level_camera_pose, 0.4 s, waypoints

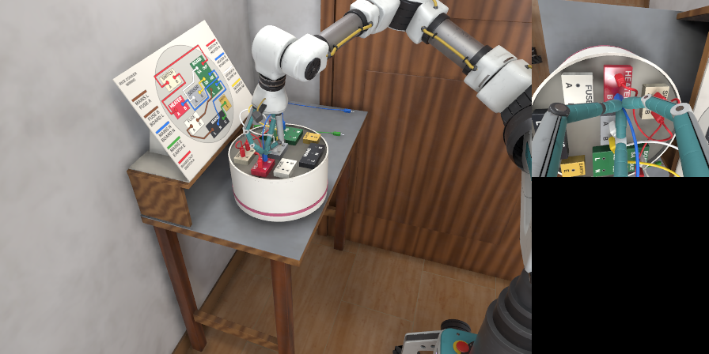R -42 611 899, -13 98 16, -61 -21 76, 0, tips 0 -4 199, 7 4 199, -6 5 200. Base. Camera 1553, -4 61 79, 100 7 0
R490653475487598516439479576000t500500500i500500500m500500500 B500500500

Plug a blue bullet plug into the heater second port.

R489652475487598516439479576023t500484501i509505500m489505500
